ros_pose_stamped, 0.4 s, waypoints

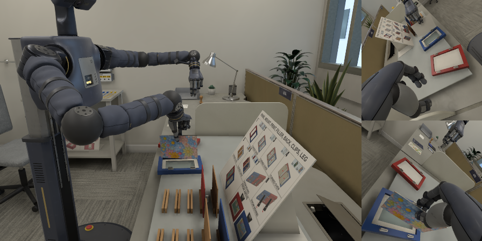R 476 -42 179, 6 15 -99, 6 99 15, 0, tips 15 42 124, 24 54 125, 7 53 125, -10 43 56, -22 42 51. L 503 445 266, 0 0 -100, -16 99 0, 32, tips 15 -23 124, 24 -70 125, 7 -71 126, -10 -40 66, -21 -39 59. Base. Camera 600 -990 541, -11 95 -29, 99 11 -1
right_pose: {position: {x: 0.4761, y: -0.0415, z: 0.1790}, orientation: {x: 0.030, y: 0.996, z: 0.077, w: 0.028}}
right_gripper: {position: 0.0000}
right_thumb: {thumb_x: 0.0153, thumb_y: 0.0421, thumb_z: 0.1242}
right_index: {index_x: 0.0240, index_y: 0.0537, index_z: 0.1249}
right_middle: {middle_x: 0.0067, middle_y: 0.0533, middle_z: 0.1253}
right_ring: {ring_x: -0.0100, ring_y: 0.0429, ring_z: 0.0559}
right_little: {little_x: -0.0218, little_y: 0.0418, little_z: 0.0509}
left_pose: {position: {x: 0.5035, y: 0.4447, z: 0.2657}, orientation: {x: 0.082, y: -0.997, z: 0.000, w: 0.001}}
left_gripper: {position: 0.0322}
left_thumb: {thumb_x: 0.0153, thumb_y: -0.0233, thumb_z: 0.1240}
left_index: {index_x: 0.0236, index_y: -0.0704, index_z: 0.1252}
left_middle: {middle_x: 0.0069, middle_y: -0.0707, middle_z: 0.1257}
left_ring: {ring_x: -0.0099, ring_y: -0.0400, ring_z: 0.0660}
left_little: {little_x: -0.0215, little_y: -0.0391, little_z: 0.0594}
base: {forward: 0.0000, left: 0.0000, turn_left: 0.000}

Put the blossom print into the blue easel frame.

right_pose: {position: {x: 0.4754, y: 0.0283, z: 0.1645}, orientation: {x: -0.068, y: 0.994, z: 0.083, w: 0.022}}
right_thumb: {thumb_x: 0.0171, thumb_y: 0.0618, thumb_z: 0.1159}
right_index: {index_x: 0.0219, index_y: 0.0453, index_z: 0.1216}
right_middle: {middle_x: 0.0054, middle_y: 0.0435, middle_z: 0.1205}
right_ring: {ring_x: -0.0103, ring_y: 0.0423, ring_z: 0.0561}
right_little: {little_x: -0.0212, little_y: 0.0410, little_z: 0.0514}
left_pose: {position: {x: 0.5034, y: 0.4450, z: 0.2655}, orientation: {x: 0.081, y: -0.997, z: -0.001, w: 0.001}}
left_gripper: {position: 0.0321}
left_thumb: {thumb_x: 0.0154, thumb_y: -0.0232, thumb_z: 0.1240}
left_index: {index_x: 0.0236, index_y: -0.0698, index_z: 0.1252}
left_middle: {middle_x: 0.0068, middle_y: -0.0706, middle_z: 0.1257}
left_ring: {ring_x: -0.0099, ring_y: -0.0401, ring_z: 0.0662}
left_little: {little_x: -0.0213, little_y: -0.0391, little_z: 0.0594}
